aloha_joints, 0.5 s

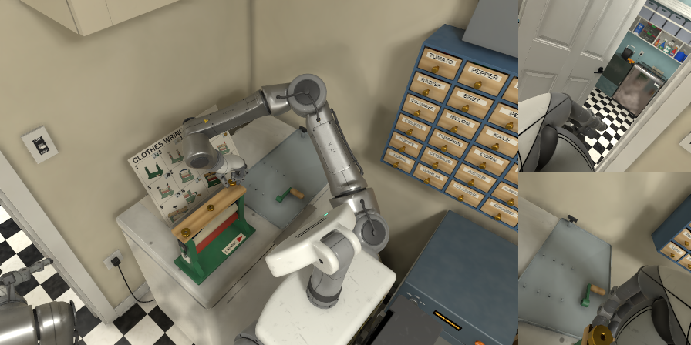R joints 123 47 -113 95 -66 103 -22, 531 -164 246, 0 0 -100, -20 -98 0, 18, tips 16 34 134, 26 68 135, 6 68 135, -11 44 63. L joints 31 52 22 129 51 -94 99, 606 422 376, 62 -65 -44, -69 -72 7, 104, tips 9 10 133, 25 -112 135, 6 -113 135, -11 -113 131. Torso joints 678. Base. Camera -74 335 1124, 47 -49 -73, -71 -70 1
[0.538, 0.902, 0.382, 2.252, 0.897, -1.634, 1.719, 1.00, 0.009, 0.010, 0.133, 0.025, -0.112, 0.135, 0.006, -0.113, 0.135, -0.011, -0.113, 0.131, 2.152, 0.819, -1.979, 1.654, -1.157, 1.789, -0.389, 0.18, 0.016, 0.034, 0.134, 0.026, 0.068, 0.135, 0.006, 0.068, 0.135, -0.011, 0.044, 0.063, 0.678, 0.000, 0.000, 0.000]

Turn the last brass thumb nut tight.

[0.536, 0.902, 0.386, 2.254, 0.900, -1.634, 1.719, 1.00, 0.009, 0.010, 0.133, 0.025, -0.112, 0.135, 0.006, -0.113, 0.135, -0.011, -0.113, 0.131, 2.071, 0.835, -2.114, 1.428, -0.631, 1.798, 0.359, 0.04, 0.016, 0.044, 0.131, 0.025, 0.064, 0.134, 0.006, 0.064, 0.134, -0.011, 0.047, 0.060, 0.678, 0.000, 0.000, 0.000]
